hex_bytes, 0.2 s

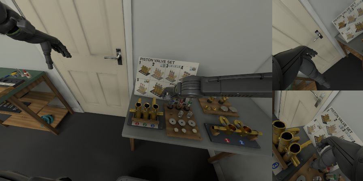R 168 399 346, -1 100 -1, -17 1 99, 41, tips 13 12 105, 20 66 105, 6 66 105, -9 34 55, -18 32 50. L -303 174 361, 0 100 0, -15 0 -99, 81, tips 13 10 103, 18 -89 104, 3 -90 105, -11 -90 102, -24 -88 86. Base. Camera 559, 0 68 73, 100 0 0

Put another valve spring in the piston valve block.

5D57A989C7EA7F46E27F08008008008008008008008008008008008008008008008067FE7FF800800800000800800800800800800800800800800800800800800800800800800
